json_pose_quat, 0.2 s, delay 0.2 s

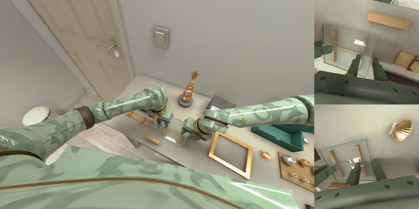R 309 -107 31, 6 21 -97, -26 -94 -22, 33. L 343 20 31, -7 -21 -97, 26 94 -22, 32. Base. Camera 121 13 552, 54 10 -84, 18 -98 0
{"right": {"position": [0.309, -0.107, 0.031], "rotation": [0.111, -0.985, 0.132, -0.017], "gripper": 0.033}, "left": {"position": [0.343, 0.020, 0.031], "rotation": [0.020, -0.132, -0.985, 0.110], "gripper": 0.032}, "base": [0.000, 0.000, 0.000]}

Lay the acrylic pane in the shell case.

{"right": {"position": [0.311, -0.101, 0.029], "rotation": [0.112, -0.985, 0.132, -0.018]}, "left": {"position": [0.341, 0.014, 0.028]}}
